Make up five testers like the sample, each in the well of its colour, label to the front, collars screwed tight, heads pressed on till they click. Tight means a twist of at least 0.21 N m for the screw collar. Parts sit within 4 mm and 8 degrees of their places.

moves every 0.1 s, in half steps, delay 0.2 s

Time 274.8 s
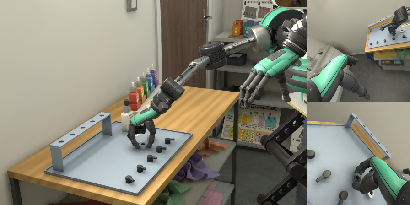C520 R485651566500600500401500512025t515523624i524562626m507564626r490540566l478539560e552594638 L568590496500600501598499518096t515512623i521394624m504394625r487393622l472396602e651597476

R500496502m499494498r500500497l501500497
R501482504t501513497i498492498m499493497r500500497l501500497
R504464513500498500500
R509452538500492500500r500500497l500500498
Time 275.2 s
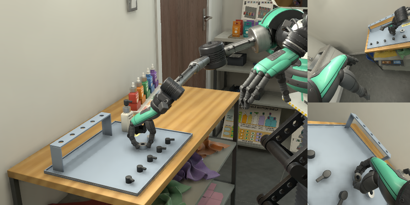C520 R485651566500600500401500512022t515526624i524563626m506564625r490540563l479539557e552594638 L568590496500600501598499518096t515512623i521394624m504394625r487393622l472396602e651597476

R514448566500486500500r500501497l500500498e485478593
R518454591500482498500e491480616
R518462601500480498500e503486625
R517468607500478498500m500494498r500501498l500501499e514488623
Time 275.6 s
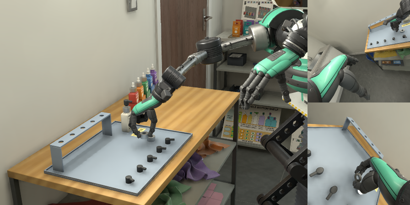C520 R486642574499600500400499507022t515526624i523562626m506564625r490540559l479539554e550591650 L568590496500600501598499518096t515512623i521394624m504394625r487393622l472396602e651597476

R512466608500476498500e525484619
R508468609500476498500e534484612
R506472609500474498500r499501499l500501499e541484605
R504474611500472498500e549484599
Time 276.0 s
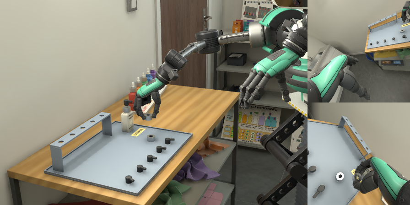C520 R490635596499600500400499491022t515526624i523562626m506564625r490541557l479540552e552587676 L568590496500600501598499518096t515512623i521394624m504394625r487393622l472396602e651597476

R502474610500472498500e554484591
R500474610500472498500r500502499l500501499
R498474609500472500500
R496476611500472500500
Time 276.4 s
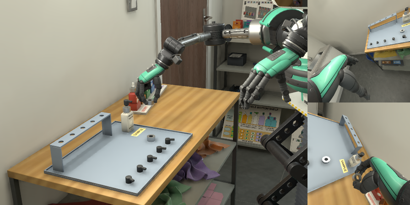C520 R490629619500600500404500472022t515526624i523562626m506564625r490542556l478541551e562584697 L568590496500600501598499518096t515512623i521394624m504394625r487393622l472396602e651597476

R496476611500472500500
R496476611500472498500
R494476609500470498500
R492474608500472500500
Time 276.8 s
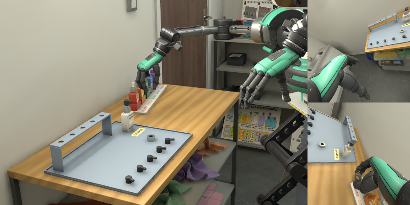C520 R490624643499600500412500452022t515526624i523562626m506564625r490543556l478542551e574582711 L568590496500600501598499518096t515512623i521394624m504394625r487393622l472396602e651597476

R494476609500472500500
R494476611500474498500
R494476609500474498500e509486506
R494476609500474500500e498486500
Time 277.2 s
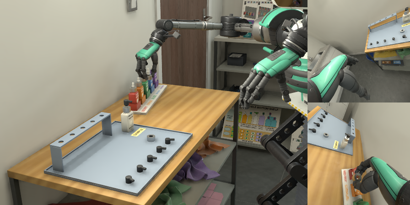C520 R488619666500600500424500435022t515526624i523562626m506564625r490543556l478542551e582580716 L568590496500600501598499518096t515512623i521394624m504394625r487393622l472396602e651597476

R494474609502476500500t500513497i499492498
R496476609502478500500
R498482608502480500500
R498502597500482500500
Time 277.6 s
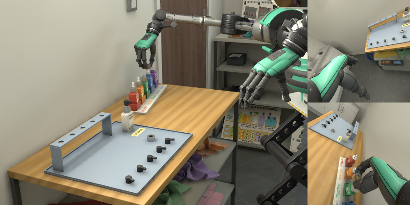C520 R487613689500600500437500422022t514526624i523562626m506564625r490543556l478542551e582578716 L568590496500600501598500518096t515512623i521394624m504394625r487393622l472396602e651597476

R499526583502486498500
R500540555502492498500
R501538529
R502524513
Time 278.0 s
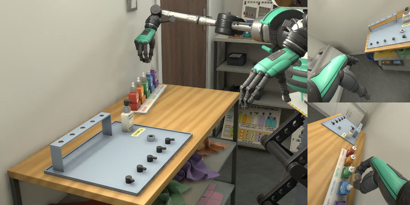C520 R486614710500600499448499415022t513526624i524562626m506564625r490543556l478542551e575578712 L568590496500600501598500518096t515512623i521394624m504394625r487393622l472396602e651597476

hold
R500500500
hold
R500502500
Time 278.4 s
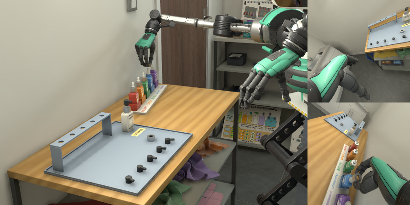C520 R487619714500600500449500414022t513526624i524562626m506564625r490543556l478542551e574579711 L568590496500600501598500518096t515512623i521394624m504394625r487393622l472396602e651597476

R500512498
R500522498
R500530498t503513497
R500532500
R500532500
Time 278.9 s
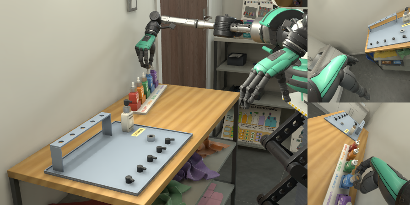C520 R486622714500600500449500414022t513526624i524562626m506564625r490543556l478542551e574580711 L568590496500600501598499518096t515512623i521394624m504394625r487393622l472396602e651597476

R498526500
R498514498
R500504498
hold
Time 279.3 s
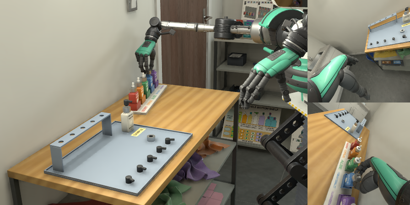C520 R486628713500600500449500414022t514526624i524562626m506564625r490543556l478542551e574582711 L568590496500600501598499518096t515512623i521394624m504394625r487393622l472396602e651597476

hold
R500502502500526500500t501514496i499492497
R500502500500556500500
R502500500500578500500t502516496
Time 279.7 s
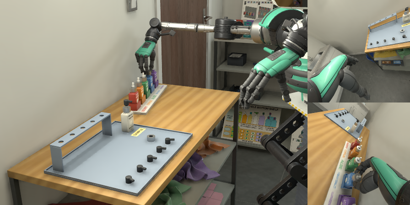C520 R486629713500600500449500414022t514526624i524562626m506564625r490543556l478542551e574583711 L568590496500600501598500518096t515512623i521394624m504394625r487393622l472396602e651597476

R502500500500590502500
R500500500500594502500
R500500498500594502500
R500502498500592502500
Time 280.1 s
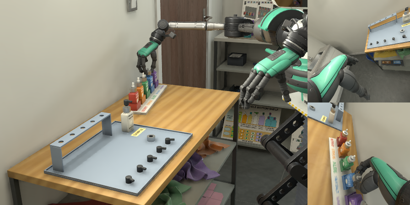C520 R486629713501600500413501451021t513526624i524561625m506564625r490543556l478542551e589581720 L568590496500600501598499518096t515512623i521394624m504394625r487393622l472396602e651597476

R500502498500592500500
R500502498500594500500t505515497m500493498e485496495
R500502498502602500500
R498502498502608500500
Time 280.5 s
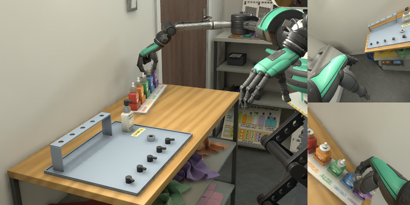C520 R486629713500600499401501516021t513526624i524561625m506564625r490543556l478542551e594579723 L568590496500600501598499518096t515512623i521394624m504394625r487393622l472396602e651597476

R498502498502612500500
R498502498500614498500
R498502498500616498500
R498502498500612498500
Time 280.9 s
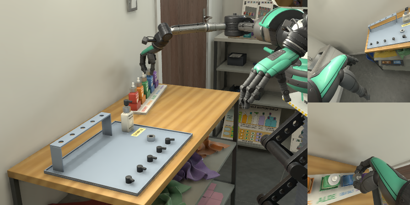C520 R486629714499600499440500580021t513526624i524561625m506564625r490543556l478542551e584581718 L568590496500600501598500518096t515512623i521394624m504394625r487393622l472396602e651597476

R501502496502576498500
R501500494502532498500
hold
R500502498
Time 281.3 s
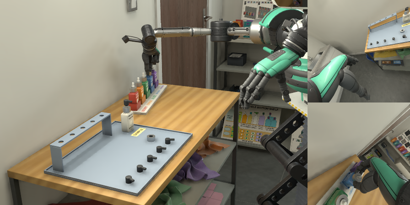C520 R486629713499600500509501600021t514526624i524562625m506564625r490543556l478542551e568584705 L568590496500600501598499518096t515512623i521394624m504394625r487393622l472396602e651597476

Rt503512497i498493498m500494498
Rt501505499i499497499m500497499
R498502498498498500500t500499500i500501500m500501500
R500502498498480500500t500499500
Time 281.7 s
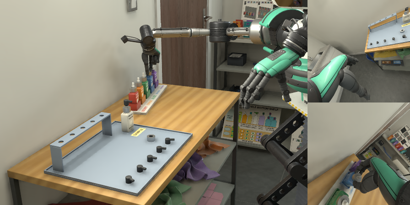C520 R486629713500600500512500599022t515526624i524562625m506564625r490543556l478542551e568584704 L568590496500600501598500518096t515512623i521394624m504394625r487393622l472396602e651597476

R500502500500458500500t500498500i500502500m500502500
R500502502500434500500t500498500i500502500m500502500e550488548
R500500502498416500500t500496500i500504500m500505500
R502498500498406500500t500495500i500509500m500507500r500499502l500499501
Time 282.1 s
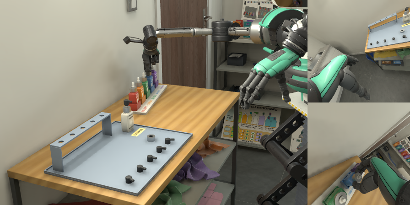C520 R486629713500600500491500600026t515524625i524565626m506566626r490543556l478542551e571584707 L568590496500600501598499518096t515512623i521394624m504394625r487393622l472396602e651597476

R502498500500402500500t500497500i500507500m500505500r500498506l501498505
R502498500500400500500t500499500r500498504l500498504
R502498502498402500500r500498506l501499506
R500498502498404502500r500499505
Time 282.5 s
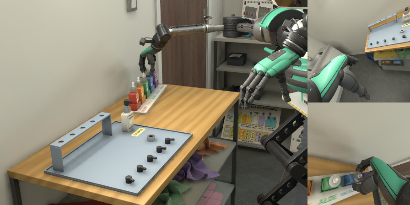C520 R486629713501600501430500571038t515520625i524573626m506573626r490542559l478540553e584581718 L568590496500600501598499518096t515512623i521394624m504394625r487393622l472396602e651597476

R499498504498406502500r500499505l501500504
R499498504498408502500r500500502
R499496504498410502500r500500501
R499498504498410502500
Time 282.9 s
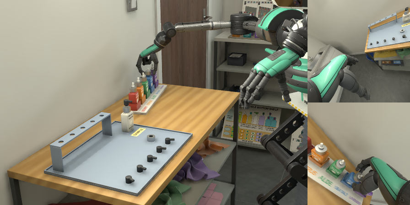C520 R486630713501600501400501509038t515520625i524573626m506573626r490540565l479539559e594579723 L568590496500600501598499518096t515512623i521394624m504394625r487393622l472396602e651597476

R497500504498408500500
R498500502498408500500e433510465
R498498502500410500500
R498496502500422502500
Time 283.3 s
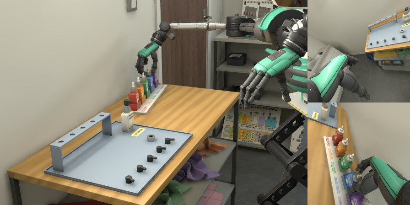C520 R486630714501600500417501445038t515520625i524573626m506573626r490540566l479539559e589581720 L568590496500600501598500518096t515512623i521394624m504394625r487393622l472396602e651597476

R500500498500452500500
hold
hold
hold
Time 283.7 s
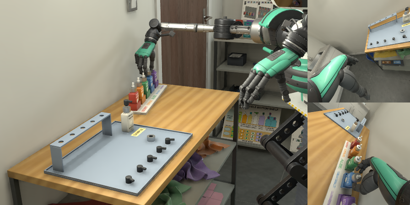C520 R486630714500600500449500414038t515520625i524573626m506573626r490540566l479539559e574582710 L568590496500600501598499518096t515512623i521394624m504394625r487393622l472396602e651597476

hold
R502500500t500504500i499495500m500496500
Rt500506500i499494500m500494500
Ri500494500
R502500502t500505500i500494500m500494500
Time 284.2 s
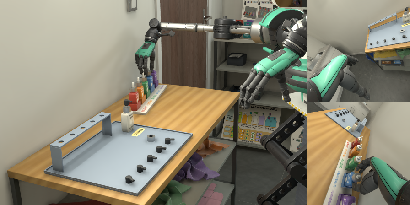C520 R486630714500600501449501414036t515521625i524572626m506572626r490540566l479539559e574582710 L568590496500600501598499518096t515512623i521394624m504394625r487393622l472396602e651597476

Rt500505500i500494500m500494500
Rt500500499i500493500m500497500
R500500500t501505499i500497499m500498499
R500500500500504500500t501512497i499496498m500496497r500500498l500500498
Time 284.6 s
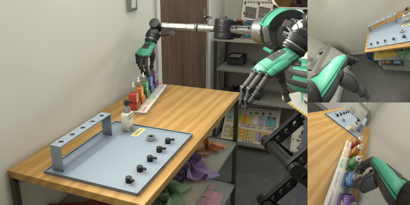C520 R486629714500600501449500414025t515526625i524566626m506566626r490540566l479539559e574582710 L568590496500600501598499518096t515512623i521394624m504394625r487393622l472396602e651597476

R500500502500524500500t502517496i499494497m500494497r500500497
R502500502500546500500t501514497i499494498m500495498l501500497
R502498502500572502500r500500497
R502500500500588502500t502513497i498493498m499493498r500500497l501501498
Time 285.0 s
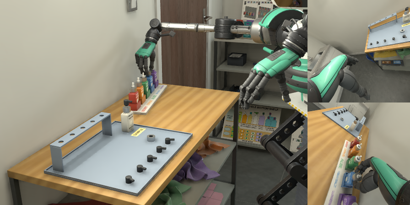C520 R486630714500600501443501418023t515527624i524565625m506565625r490540564l479539558e576582712 L568590496500600501598499518096t515512623i521394624m504394625r487393622l472396602e651597476

R502500500500592502500t502514496l500500498
R502500500500592502500r500500497l500500498
R502500498500590502500m500493497l500500498
R500500498500590502500
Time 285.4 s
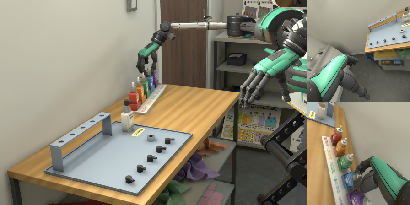C520 R486630714501600501407501463022t514527624i524565625m506565625r490540561l479540555e591580721 L568590496500600501598499518096t515512623i521394624m504394625r487393622l472396602e651597476

R500500500500592500500r500501498l500501498
R500500500500596500500
R500500500500598500500
R500500500500598500500r499501499l500501499e440510471
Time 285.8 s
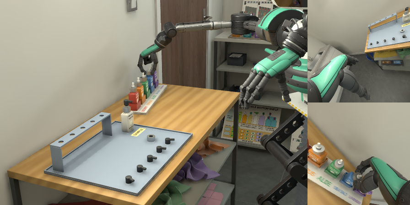C520 R487630714500600500404500528022t514527624i523565625m506565625r490540559l479540553e594579723 L568590496500600501598499518096t515512623i521394624m504394625r487393622l472396602e651597476

R500500500500600498500
R500500500502600498500
R500500498502600498500r500501499
R500500498500600498500e421506432
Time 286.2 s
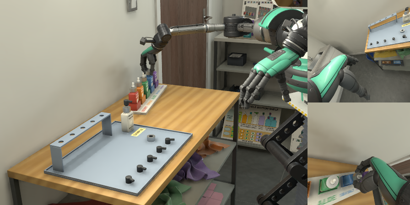C520 R487630715499600499446501584022t514527624i523565625m506565625r490541557l478542551e584581717 L568590496500600501598500518096t515512623i521394624m504394625r487393622l472396602e651597476

R503500496500574498500
R502498498500534498500
R502498500500510498500
hold
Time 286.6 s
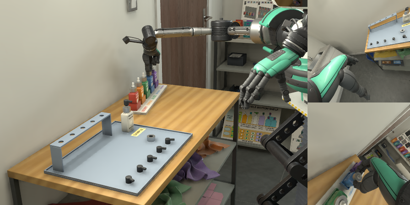C520 R487630714499600500509500600022t514527624i523565625m506565625r490542556l478542551e569583706 L568590496500600501598499518096t515512623i521394624m504394625r487393622l472396602e651597476

hold
hold
Rt502513497m500494498r500501499
R500498500500498500500t501506499i500497499m500497499
R500498500500494500500t500499500i500501500m499500500r500499500
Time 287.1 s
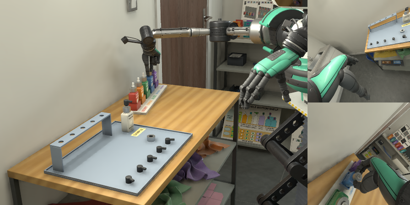C520 R487630714500600500513500599022t514527624i523565625m506565625r490542556l478542551e568583704 L568590496500600501598499518096t515512623i521394624m504394625r487393622l472396602e651597476

R502498500500476500500m500501500r500499500
R502500500500454500500t500499500i500502500m500502500
R500500500500430500500t500498500i500502500m500502500
R500500500498412500500t500497500i500503500m500504500
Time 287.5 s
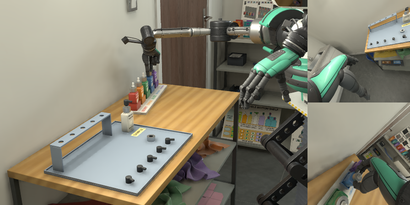C520 R487630714500600500505500600025t514525624i524566626m506566626r490542556l478542551e569583706 L568590496500600501598499518096t515512623i521394624m504394625r487393622l472396602e651597476

R502498500498404500500t500495500i500506500m500506500r500499504l500500502
R502500500500402500500i500505500r500499503l500499503
R500500498500402500500r500499507l501497504
R500500498498402500500l501498505
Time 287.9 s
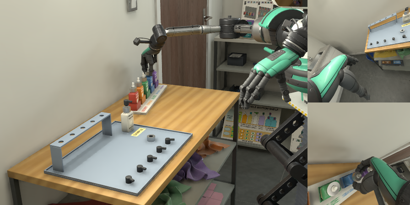C520 R487630714501600500448500586032t514523624i524570626m506570625r490541557l478542552e582582717 L568590496500600501598499518096t515512623i521394624m504394625r487393622l472396602e651597476

R500498500498404502500r500500503l500500503
R500498502498406502500r500500502l500500503
R500498502498408502500r500500502
R497500504498410502500t501500500l501499502
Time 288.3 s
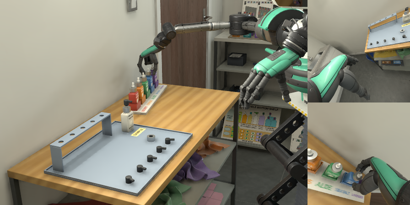C520 R487630714501600501405501531038t514520624i524573626m506573625r490540563l479539557e593579723 L568590496500600501598499518096t515512623i521394624m504394625r487393622l472396602e651597476

R498500502498410500500r500500502
R498500502498408500500e448510476
R498498500498408500500
R498496500498412500500
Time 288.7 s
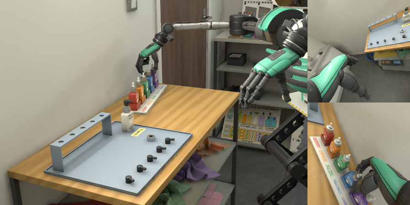C520 R487630714501600501406501465038t515520624i524573626m506573625r490540565l479539559e592580722 L568590496500600501598500518096t515512623i521394624m504394625r487393622l472396602e651597476

R500500498498426500500
R500500498500458500500
hold
hold
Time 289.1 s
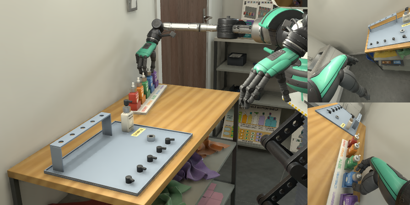C520 R486630714500600500444500417038t515520624i524573626m506573625r490540566l479539559e576582712 L568590496500600501598499518096t515512623i521394624m504394625r487393622l472396602e651597476

hold
R500500502t500504500i500495500m500495500
Rt500505500i500494500
Ri500494500m500495500
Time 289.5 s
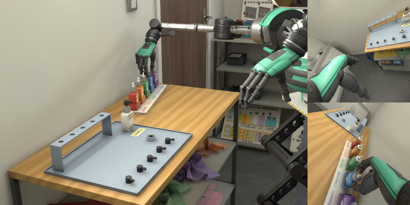C520 R486630714500600500449500414038t515520624i524573626m506573625r490540566l479539559e574582710 L568590496500600501598500518096t515512623i521394624m504394625r487393622l472396602e651597476

Rt500504500i500494500m500495500
Rt500504500i500494500m500495500
Rt500504500i500496500m500495500
Rt500502499i500498499m500499499
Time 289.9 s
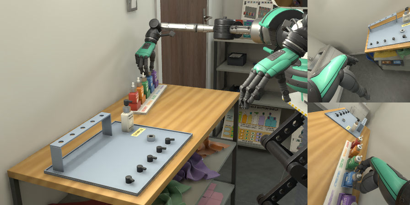C520 R486630714500600500449500414027t515525624i524567626m506567626r490540566l479539559e574582710 L568590496500600501598499518096t515512623i521394624m504394625r487393622l472396602e651597476

R500500500500504500500t500508498i499496498m500497498r500500498l500501499
R502502502500524500500t501513496i499493497m500495497r500500497l500500497
R502500502500548500500t501514496m500494497l501500497
R502500502500572502500m500494498r500500497l501500497
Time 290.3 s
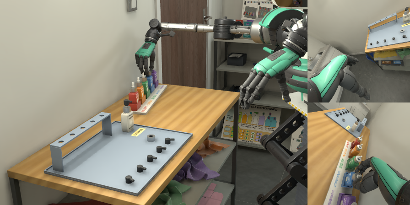C520 R486630714500600500448500414024t515526624i524565625m506565625r490540566l479539559e574582710 L568590496500600501598499518096t515512623i521394624m504394625r487393622l472396602e651597476

R502500500500588502500t502513497i499493498r500500497l501501497
R502500500500592502500
R502500500500592502500m500493498r500500497l500500498
R502500498500590502500l500500498
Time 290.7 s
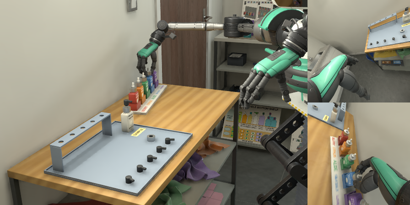C520 R486630715501600501415501448022t515528624i524564625m506565625r490540562l479539555e588581720 L568590496500600501598499518096t515512623i521394624m504394625r487393622l472396602e651597476

R500500498500588502500r500501497l500500498
R500500500500592500500
R500500500500596500500
R500500500500598500500r499501498l500501499e455508479
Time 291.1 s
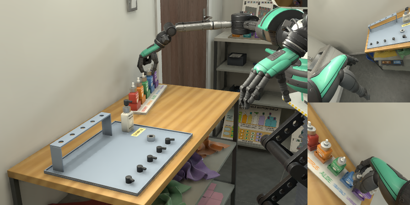C520 R487630714500600500401500511022t515528624i524564625m506565625r491540559l479540553e595579723 L568590496500600501598499518096t515512623i521394624m504394625r487393622l472396602e651597476

R498500500500598500500
R500500500502600500500
R500500498502600498500e424512451
R500500498500600498500t503513497r500502499l500501499
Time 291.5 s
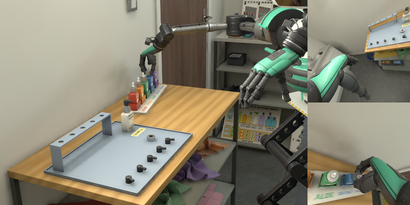C520 R487630715500600499432500573022t515528624i524564625m506565625r490542556l479541551e587580719 L568590496500600501598500518096t515512623i521394624m504394625r487393622l472396602e651597477

R500500498500598498500
R500500498500574498500
R502500498500536498500
hold
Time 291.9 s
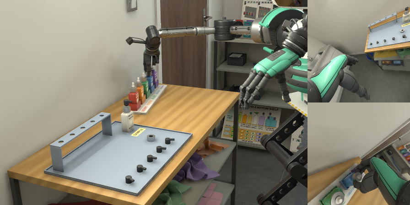C520 R487630714499600500497500600022t516528624i524564625m506565625r490543556l478542551e572583708 L568590496500600501598499518096t515512623i521394624m504394625r487393622l472396602e651597476

hold
hold
hold
Rt501509498i499495499m500496498
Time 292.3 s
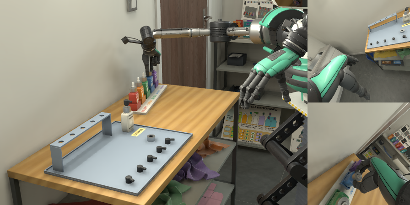C520 R487630714500600500513500599022t516527624i524564625m506565625r490543555l478542550e568584705 L568590496500600501598500518096t515512623i521394624m504394625r487393622l472396602e651597476

R500498500500496500500t500503500i500498500m500499500
R500498500500476500500t500499500i500501500m500501500
R500500500500454500500t500499500i500501500m500501500
R500500500500430500500t500498500i500502500m500502500
R500498500500412500500t500498500i500502500m500503500
